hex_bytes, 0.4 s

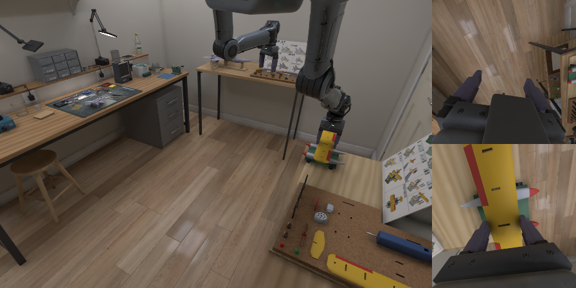R 526 612 956, -1 100 0, -87 0 49, 65. L 299 390 1409, 0 100 0, 50 0 -86, 94. Base. Camera 1534, 1 55 84, 100 -1 0

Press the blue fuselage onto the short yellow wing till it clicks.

800800800800800800276800800800800800800000800800800
